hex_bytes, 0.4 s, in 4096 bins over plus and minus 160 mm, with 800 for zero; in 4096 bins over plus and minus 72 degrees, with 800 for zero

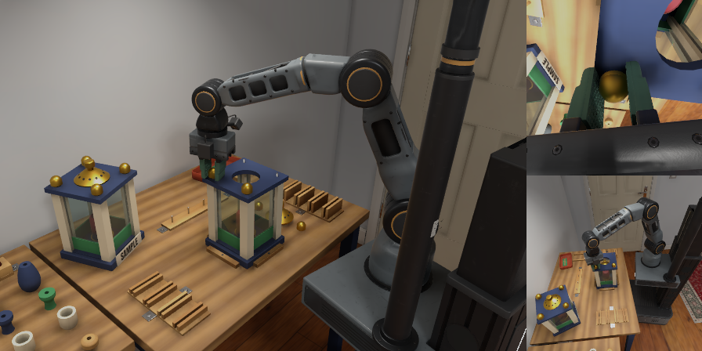R -109 518 965, -1 100 -1, 94 1 -33, 25. Base. Camera 1516, 1 48 88, 100 -2 0

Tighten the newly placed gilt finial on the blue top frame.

7FD7FB801805804D49FFF800800800
